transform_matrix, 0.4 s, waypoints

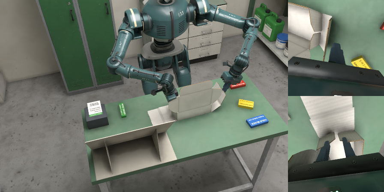R 482 -119 893, -3 15 -99, -100 0 3, 36. L 479 207 910, -1 -35 -94, 0 94 -35, 0. Base. Camera 1575 -506 2122, -70 15 -70, 26 96 -6
right matrix: -0.004 -1.000 -0.028 0.482 -0.989 0.000 0.145 -0.119 -0.145 0.028 -0.989 0.893; gripper: 0.036
left matrix: -1.000 -0.003 -0.012 0.479 0.001 0.937 -0.349 0.207 0.013 -0.349 -0.937 0.910; gripper: 0.000
base: 0.000 0.000 0.000

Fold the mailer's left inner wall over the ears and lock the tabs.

right matrix: -0.009 -0.999 -0.054 0.479 -0.991 0.002 0.134 -0.121 -0.134 0.055 -0.990 0.880
left matrix: -1.000 -0.002 -0.011 0.480 0.002 0.937 -0.349 0.200 0.011 -0.349 -0.937 0.905
